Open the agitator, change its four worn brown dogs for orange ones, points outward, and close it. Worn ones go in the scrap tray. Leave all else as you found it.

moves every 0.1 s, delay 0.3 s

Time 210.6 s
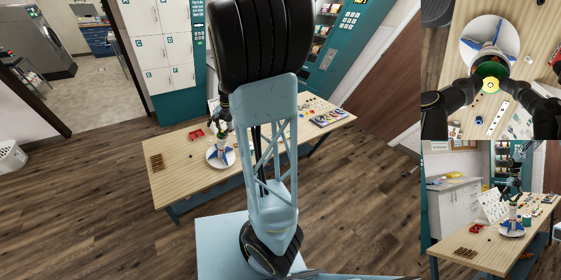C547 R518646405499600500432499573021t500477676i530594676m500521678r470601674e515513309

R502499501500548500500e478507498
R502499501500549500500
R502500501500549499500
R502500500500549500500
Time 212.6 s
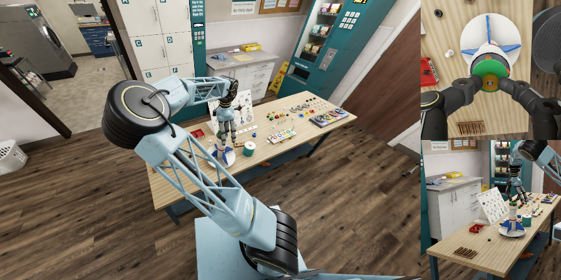C547 R519646405500600500528499404020t500476676i530594676m500520678r470600674e459548311

R500500500500524500500t500499500m500500499
Rt500499500m500500499r500499500
R501500500t500499500i500502499m500501500r500501499
Rt500495500i500504498m500505500r500503498
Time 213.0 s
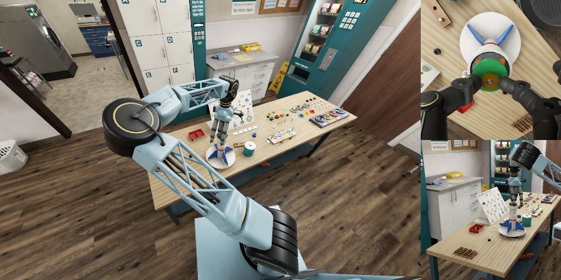C547 R519646405500600499455499411023t500475676i530594676m500521678r470602674e452560313

Rt500494499i500514493m500507500r500513492
Rt500496500i500522488m500505500r500514491
R501500500500494500500t500499500i500520488r500513491
R501499500500477500500t500501500i500514490r500511492e507489498
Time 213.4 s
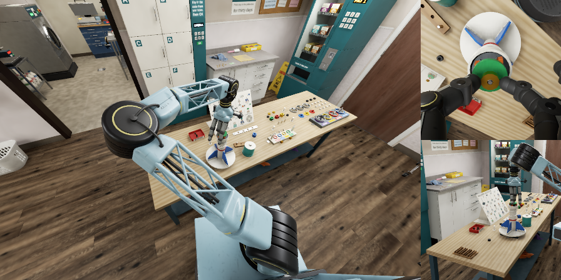C547 R519646405500600500449500414025t500474676i530595676m500522678r470601674e451561313

R502499499500462500500i500509493r500510492
R501499499500455500500t500501500i500506495r500507494
R501499500500453500500i500504497
R501499500500453499500e521474493
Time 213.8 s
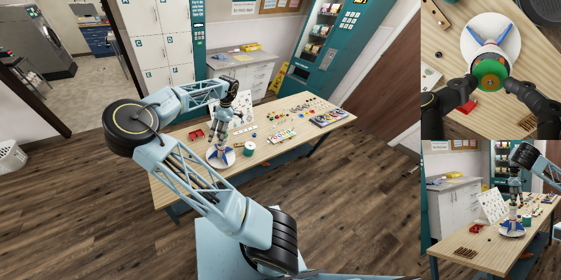C547 R519647405500600500456499410035t500469676i530616664m500528678r470616665e453558313

R501500500501452499500i500501499
R500500500501452500500r500501499e523474494
R501499500500452500500
R502500501500452499500i500502498
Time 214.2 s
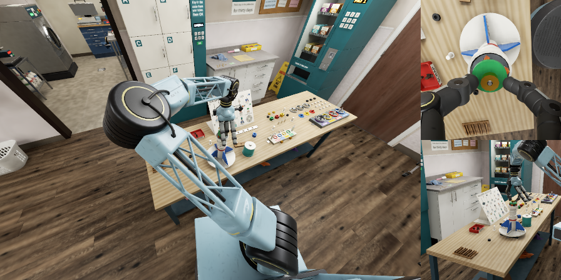C547 R519646405500600499529499404034t500470676i530624657m500528678r470624658e461546311

R501500501501451500500
R501499500500451500500i500503497r500502498e529477496
R501499500500451500500
R500500500500450500500
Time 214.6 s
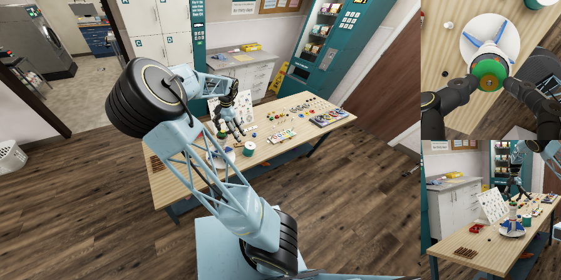C547 R520646405501600499585499447034t500470676i530623659m500528678r470623658e472535309

R500500500501449500500e531481498
R501500500501450500500
R499500500500450500500
R500499500500451500500
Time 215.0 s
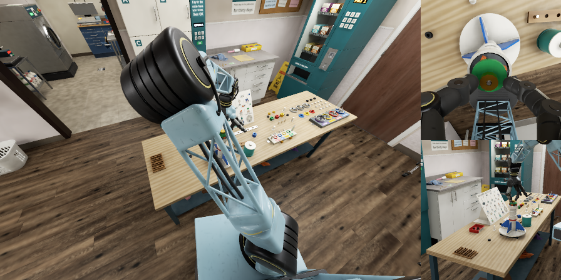C547 R520646405501600500600499509034t500470676i530622659m500528678r470623659e486525307

R501499501500452500500e524489500
R500500500500452500500
R499501500500452500500
R500500500500453500500
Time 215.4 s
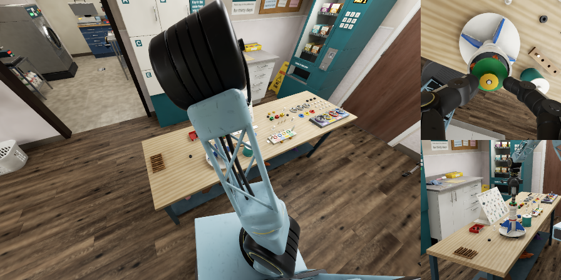C547 R519646406501600501560499580034t500470676i530622659m500528678r470623659e499519307

R500499500500454500500e518494501
R499499500500454500500
R500500499500453500500
R501500499500454501500e515497501
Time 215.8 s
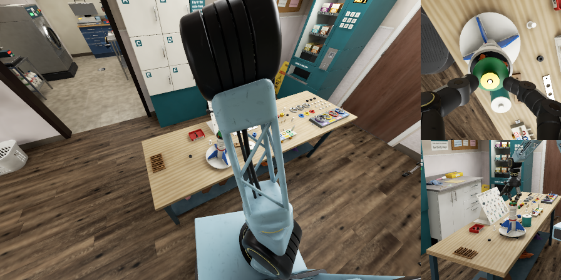C547 R519646406500600501502499600034t500470676i530622659m500528678r470623659e508515308

R500500500500454501500
R499500500500454500500
R500500500500455500500
R501500499500456500500
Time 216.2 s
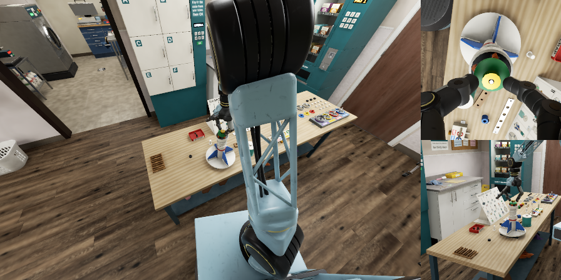C547 R519646406499600501431499572034t500470676i530622659m500528678r470623659e515513308

R500500499500456500500
R500500499500455500500e508498501
R500500500500455500500
R500500500500456500500
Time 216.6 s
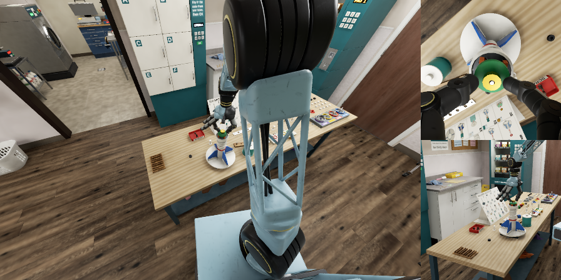C547 R519646405499600500401499514034t500470676i530622659m500528678r470623659e521512309

R501500500500456500500
R501500499500456501500
R501500499500456501500t500501500i500502498m500499500r500502498
R501500500500455500500t500504500m500496500e506499501
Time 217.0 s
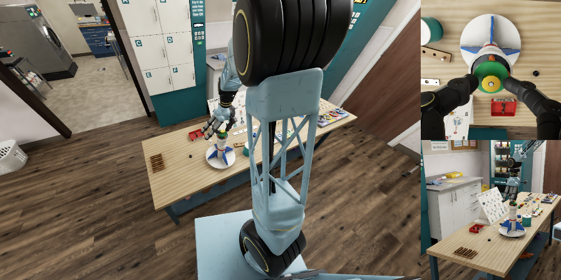C547 R519646405500600499414499450034t500470676i530622659m500528678r470623659e525512310

R501500500500455500500
R500500500500466500500t500504500i500503497m500496500
R501500500500483500500t500504500m500496500
Rt500499500m500496500
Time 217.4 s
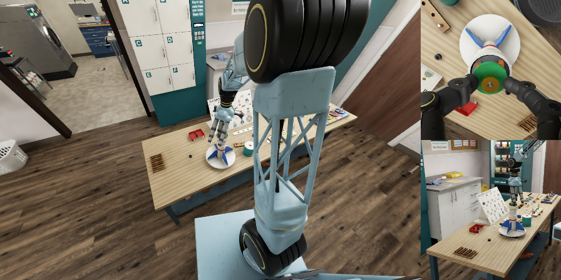C547 R519646405500600499463499407032t500471676i530622660m500527678r470622659e529511311

Rt500499500m500496500
Rm500496500
Rt500504499i500503497m500497499r500502498
Rt500508498i500499500m500492497r500499501
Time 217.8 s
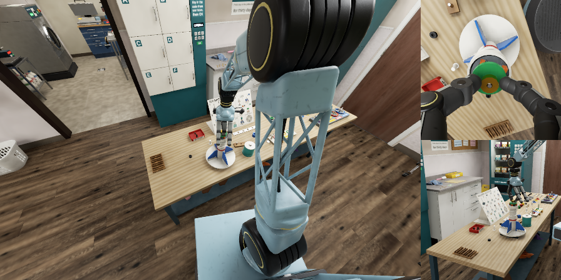C547 R519646405500600499494499400024t500474676i530621660m500522678r470622659e531511311

Ri500495504r500494505
Rt500508498i500493505m500491497r500491507
R499500500i500494504r500491507
Rt500508498i500497502m500490497r500492506
Ri500500499m500489496r500493504
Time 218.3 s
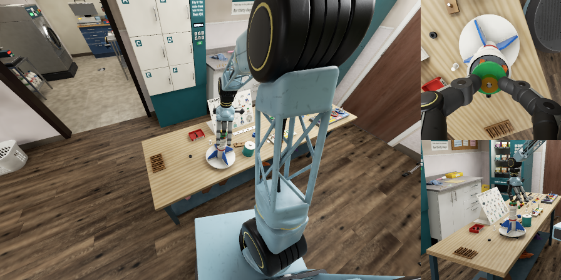C547 R519646405500600499494499400022t500475676i530618663m500520678r470621661e531511311

Rt500510497i500502498m500487495r500496502
Rt500511496m500484494r500498501
R499500500500503500500t500513496m500481493r500494503
R498500500500518500500t500514495i500505497m500480492r500492504
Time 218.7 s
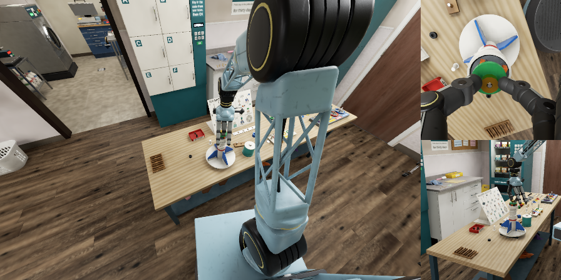C547 R519646405500600499494499400021t500475676i530606672m500520678r470610669e531511311

R498500500500535500500
R498500500500544500500r500494503
R498500501500546500500r500494503e489501497
R498500501500546500500
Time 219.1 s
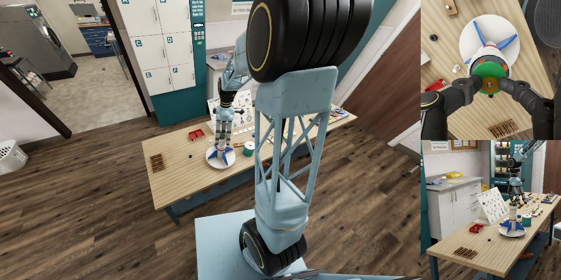C547 R519646405500600499483499401020t500476676i530603673m500520677r470603673e530511311

R499499502500545500500
R499499502500545500500
R500500503501545500500e488501498
R500500503501546500500
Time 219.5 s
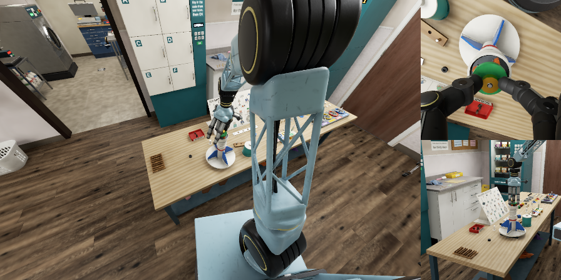C547 R519646405499600499427499432020t500476675i530608671m500520677r470596676e526511310

R500499503500546500500
R501500504500545500500
R501500504500545500500
R502499503500547500500e485503498
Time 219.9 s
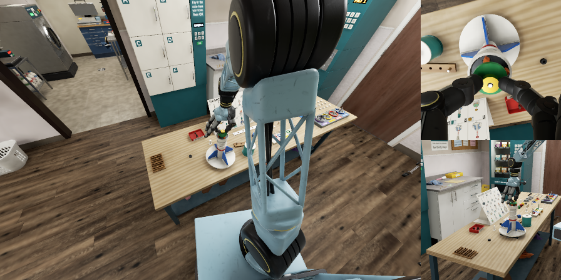C547 R518646405499600500402499482020t500477675i530608670m500520678r470595676e522512309

R503499503500547500500
R503499503500547499500
R504500503500548499500
R504500502500548500500e482505499
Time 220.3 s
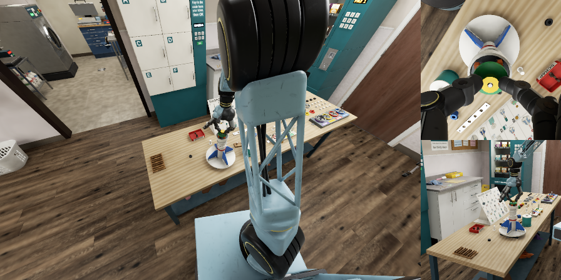C547 R518646405499600500416499554020t500477675i530608670m500520678r470595676e517513309

R504499502500547500500
R505499501500548499500
R505500501500549499500
R505500500500549500500e476509499
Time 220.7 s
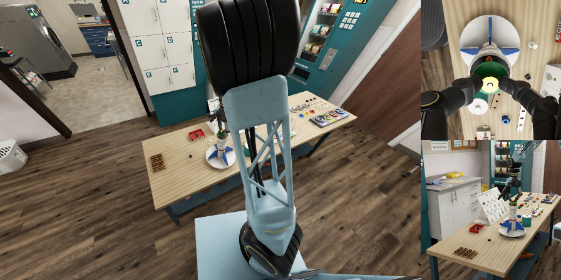C547 R518646405499600501470499595020t500476675i530608670m500520678r470595676e511514308

R505499500500549500500
R504499499500550499500
R505499498500551500500
R504499498499551500500e469516500
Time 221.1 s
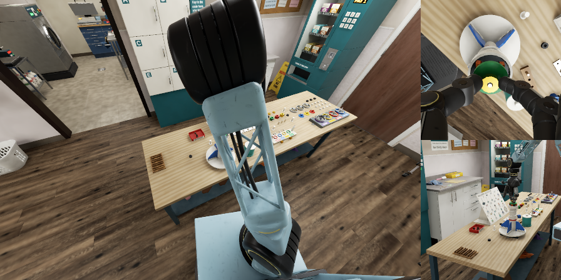C547 R518646406500600501538499592020t500476675i530608670m500520678r470595676e502517308

R503499498499551500500e466519501
R502499498500552499500
R502500498500552500500
R501500498500550500500e468523503
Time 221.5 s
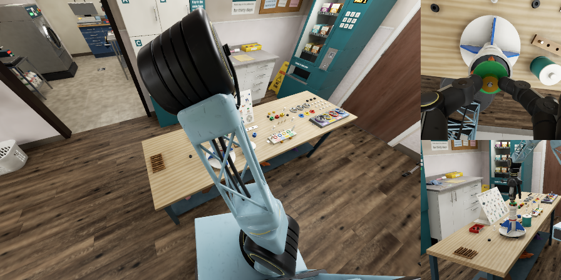C547 R519646406500600501590500543020t500476676i530608670m500520677r470595676e490523307

R501499498499549500500
R500499498499549500500
R500500499500549500500e471528504
R499500499500549500500
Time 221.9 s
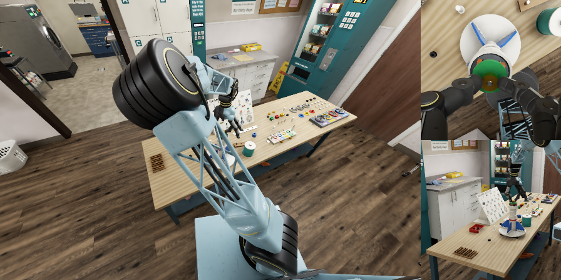C547 R519647405501600500595500469020t500476676i530608670m500519677r470595676e477531308

R499500499500548500500e473529506
R499500500499547501500
R499500500499547501500
R499500500500547500500t500506498m500491497e480529506
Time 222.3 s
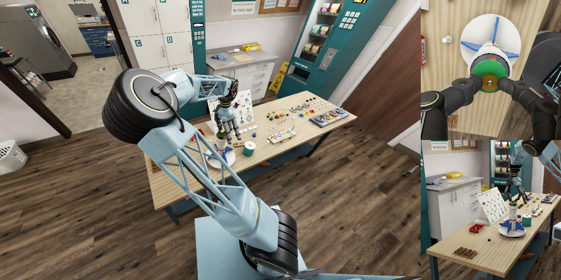C547 R519646405501600500551499414020t500476676i530608670m500519677r470595676e465542309

R498500500500546500500t500499500m500499500
R498500500500539500500m500501500e485525506
R500500501500522501500
Rt500499500m500501500
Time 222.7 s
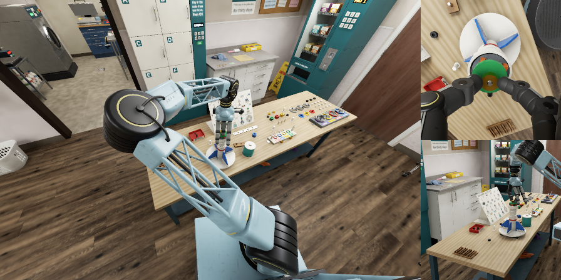C547 R519647405500600499483499401020t500476676i530608670m500519677r470595676e455554312

Rm500501500
Rt500495500m500504500
Rm500504499
Ri500502499r500504498
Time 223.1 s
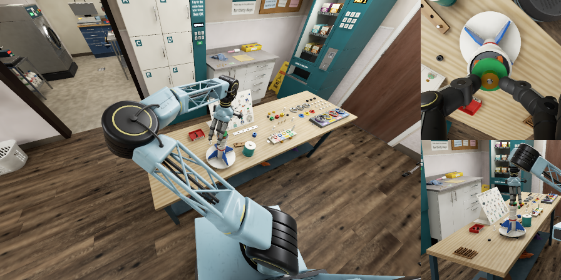C547 R519646405499600500449499414024t500474676i530608670m500522678r470595676e451561314

R501499499t500499500i500508494m500503500r500516491
Ri500507495r500522487
Rt500501500i500512490r500519488
R501500500i500510492r500515489
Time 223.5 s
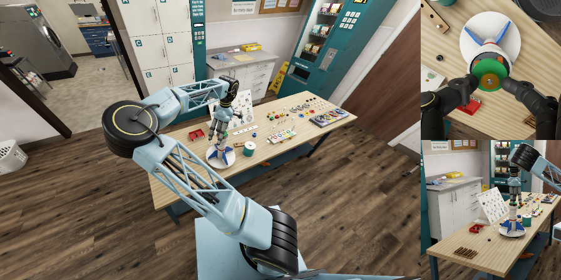C547 R519646405499600500449499414032t500470676i530608670m500525677r470595676e451560314

Ri500507495r500509493
R501500500500499500500i500506495r500506495
R500500500500485500500i500505496r500503497
R501499500500466499500i500506495
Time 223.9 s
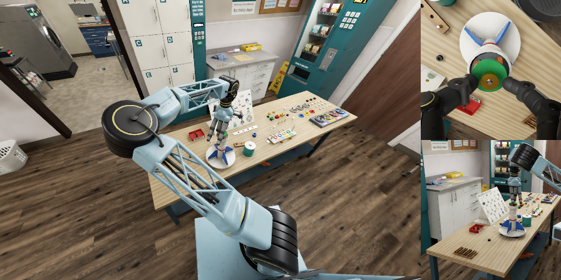C547 R519646405499600500449499414033t500470676i530615665m500527678r470618663e451560313

R501498499500456499500r500503497e516476494
R501499500500454500500r500503497
R501500500500453500500
R502500500500452500500e521473494
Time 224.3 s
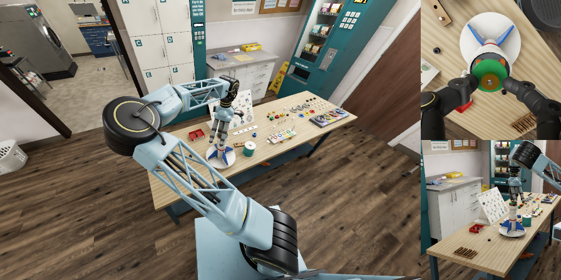C547 R519646405499600499463499407033t500470676i530622660m500527678r470622659e454556312

R501499500501452500500
R500500501501452500500r500503497
R501500500500452500500
R501499500500452499500e526477495
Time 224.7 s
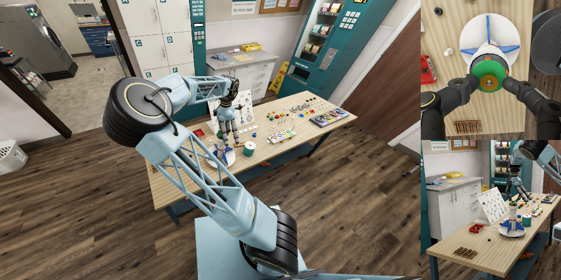C547 R520646405500600499539499408033t500470676i530625657m500527678r470621661e463545310

R500499500501452500500r500503497
R500500500501451500500e529478496
R502500501500450500500r500503497
R501500501500449500500r500503497
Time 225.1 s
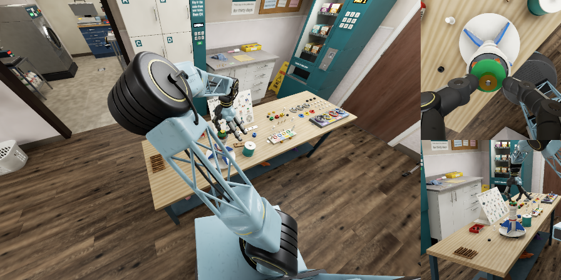C547 R520646405501600499590499457033t500470676i530625657m500527678r470619662e474533308

R500500500500449500500r500503497e531482498
R500499499501450500500
R499500500501451500500
R500500501500452500500e525488501
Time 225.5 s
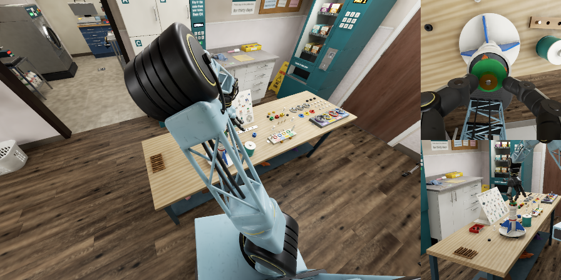C547 R520646405501600500598499520033t500470676i530625657m500527678r470618663e488524308

R501500500500452500500r500506495
R500500500500452500500
R500499499500452500500e521493501
R500499500500453500500r500505496
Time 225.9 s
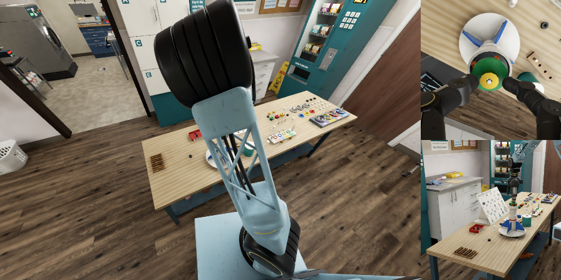C547 R519646406500600501551499586033t500470676i530625657m500527678r470616665e500518307

R499500500500454500500r500505496
R500500500500454500500r500505496
R500500500500454500500r500504496e514496501
R500500500500454500500
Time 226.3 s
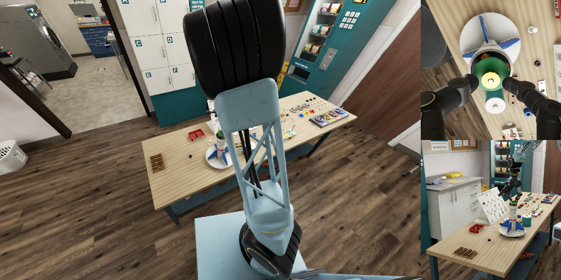C547 R519646405500600501482499598033t500470676i530625657m500527678r470619662e509515308

R500500499500454500500r500503497
R501500499500454500500
R500500499500455501500r500503497
R499500500500456501500r500504496e509499502
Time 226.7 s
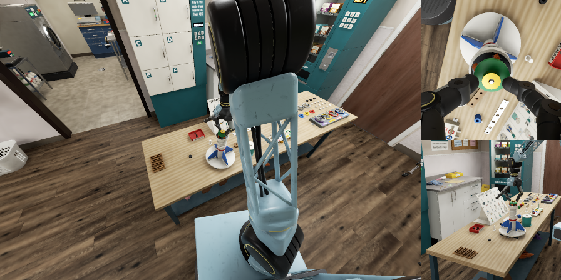C547 R519646406500600501430499571033t500470676i530625657m500527678r470622659e516513309

R500500500500456500500
R500500499500456500500r500503497
R501500499500456500500
R501500500500455500500
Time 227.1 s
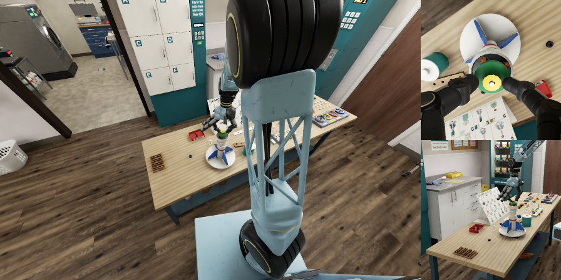C547 R519646405499600500401499512033t500470676i530625657m500527678r470621660e522512309

R500500500500455500500
R501500500500456500500r500503497e506499501
R501499500500456500500t500504500m500498501r500505496
R500500500500456500500t500505500m500496501
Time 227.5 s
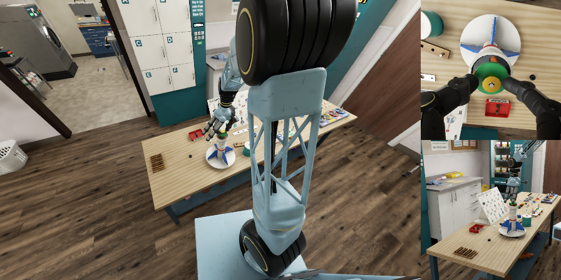C547 R519646405499600499419499441033t500470676i530625657m500527678r470620661e526511310

R501500500500460500500t500505500
R501500500500476501500t500505500m500494500
R500500499500492501500t500502500m500494500
R499500499500499500500t500500499m500494500
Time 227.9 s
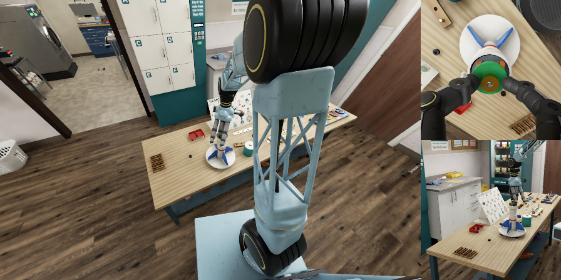C547 R519646405500600499472499404029t500473676i530625657m500526678r470621660e530511311

Rt500504499m500495498
Rt500510497i500497503m500488495r500499501
Rt500516495i500493506m500481492r500495504
R499500500500504500500t500520492i500492507m500474488r500492507
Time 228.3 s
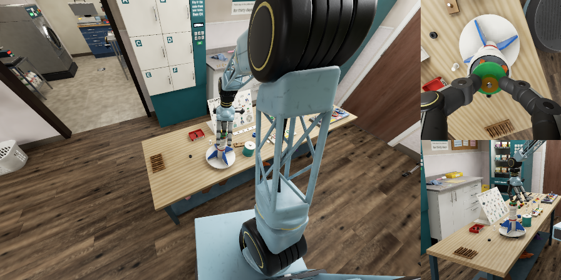C547 R519646405500600499494499400023t500474676i530625657m500521679r470623659e531511311

R499500500500520500500t500526488i500492506m500465481r500491507
R499500500500537500500t500526488i500492506m500463480r500492506
R498500500500545500500t500526489i500492506m500462480r500492506e489501498
R497501501500546500500t500522491i500492505m500464482r500493505
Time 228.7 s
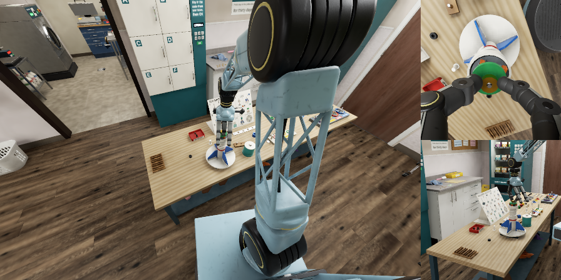C547 R519646405500600499492499400019t500476676i530619662m500519678r470618662e531511311

R497504503500546500500t500515493i500493505m500469483r500495503
R498504504500546500500t500516493m500467482r500499500
R498505505501546500500i500496502r500500499
R499505506501546500500i500500499r500497502e487503501
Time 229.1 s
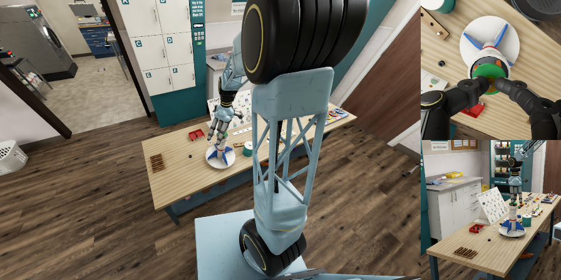C547 R519645405500600499438499422006t500486672i530610669m500515676r470609669e528511310

R500505506501546500500i500501499r500493504e486503501
R501505507501546500500i500497502r500493504e486503501
R502505507501546500500i500493504r500497502e487503501
R503505507501546500500i500495503r500498501e487504501
